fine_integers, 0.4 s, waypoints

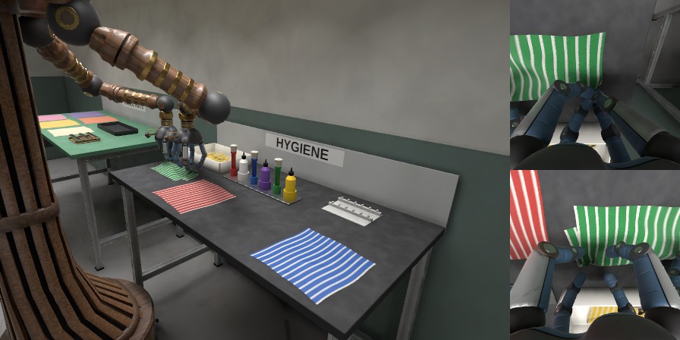R 567 -9 53, 0 0 -100, 71 70 0, 61, tips 0 -40 179, 41 0 179, 0 41 179, -40 0 179. L 568 183 34, 0 0 -100, -71 71 0, 0, tips 0 3 181, 15 0 172, 4 -11 174, -9 -7 183. Base. Camera -206 -1243 529, 66 67 -33, 72 -70 2
56697,-946,5253,-12067,-29000,-34,6116,0,-4014,17878,4074,-6,17902,13,4061,17896,-4031,32,17893,56791,18252,3395,-11971,28988,25,0,0,296,18053,1503,-22,17218,380,-1100,17424,-895,-686,18299,0,0,0

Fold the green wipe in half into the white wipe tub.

56997,-1160,3593,-12072,-29003,-37,6137,0,-4082,17915,4120,-8,17899,7,4079,17911,-4004,35,17920,56795,18254,3393,-11971,28989,28,0,0,-1527,16979,812,-35,16816,-29,193,16625,2189,22,16450,2,1,3
